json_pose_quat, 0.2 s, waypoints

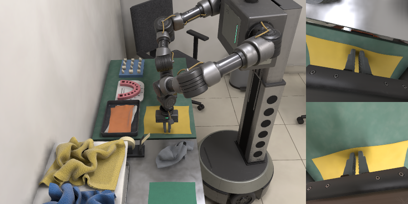R 459 16 13, 0 0 -100, -99 17 0, 9. L 493 206 14, 0 -1 -100, 99 -17 0, 10. Base. Camera 673 1298 1096, -8 -77 -63, -99 14 -5
{"right": {"position": [0.459, 0.016, 0.013], "rotation": [0.001, 0.645, -0.764, 0.002], "gripper": 0.009}, "left": {"position": [0.493, 0.206, 0.014], "rotation": [0.002, 0.765, 0.644, -0.003], "gripper": 0.010}, "base": [0.000, 0.000, 0.000]}

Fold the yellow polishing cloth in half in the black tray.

{"right": {"position": [0.459, 0.016, 0.011], "rotation": [0.003, 0.645, -0.764, 0.001], "gripper": 0.007}, "left": {"position": [0.493, 0.206, 0.010], "gripper": 0.008}}
